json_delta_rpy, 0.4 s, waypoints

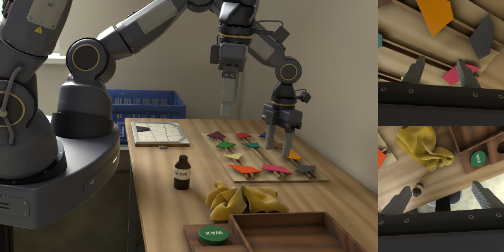R 445 -28 1046, 0 0 -100, 0 -100 0, 110. L 570 303 854, 0 0 -100, 65 -76 0, 58. Base. Camera 500 -893 1244, -15 95 -28, 98 17 7

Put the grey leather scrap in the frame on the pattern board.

{"right": {"position": {"x": -0.4, "y": 0.4, "z": 0.1}}, "left": {"position": {"x": 74.9, "y": -28.0, "z": -8.7}, "rotation": {"roll": 0.2, "pitch": -0.4, "yaw": 7.4}}, "base": {"forward": 0.0, "left": -0.2, "turn_left": 0.0}}
